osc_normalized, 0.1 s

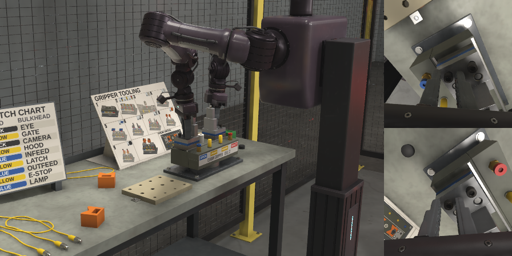R 467 -123 140, 4 8 -100, -87 50 1, 20. L 431 91 140, -5 -7 -100, 83 -56 0, 20. Base. Camera -726 1569 657, 59 -77 -25, -79 -61 1

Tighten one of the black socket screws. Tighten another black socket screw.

[0.001, -0.001, -0.006, 0.000, 0.001, 0.347, 0.63, -0.001, 0.000, 0.000, 0.001, 0.000, 0.347, 0.64, 0.000, 0.000, 0.000]
